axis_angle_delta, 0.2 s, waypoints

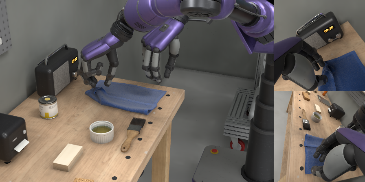R 465 380 95, 0 1 -100, 53 85 1, 29, tips 26 54 218, 42 110 219, 11 110 220, -17 71 115, -38 68 104. L 697 507 83, -3 1 -100, -97 -24 2, 31, tips 26 -53 217, 41 -111 219, 11 -111 219, -17 -70 115, -37 -68 104. Camera -31 2022 940, 31 -82 -48, -94 -35 0

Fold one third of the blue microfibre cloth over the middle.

right position: 0.0 0.0 0.0; rotation: -0.85 0.52 0.12 0.1; gripper: 3.0; thumb: 0.0 0.0 0.0; index: 0.0 0.0 0.0; middle: 0.0 0.0 0.0; little: 0.0 0.0 0.0
left position: 1.6 0.2 -0.9; rotation: -0.08 -0.15 -0.99 8.7; gripper: 3.2; thumb: 0.0 0.1 0.0; index: 0.0 0.0 0.0; middle: 0.0 0.0 0.0; ring: 0.0 0.0 0.0; little: 0.1 -0.1 0.1
